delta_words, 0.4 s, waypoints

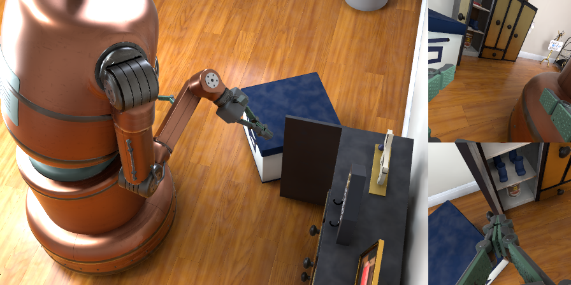R 80 1491 1059, 69 68 -26, -36 1 -93, 0. L -274 1672 1258, 63 7 -77, -77 -7 -64, 138. Camera 1877, -5 82 57, 100 6 0

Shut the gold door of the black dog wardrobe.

R right 72 up 2 away 26 tipaway 2 cw 4 tipleft 5 L right 0 tipaway 0
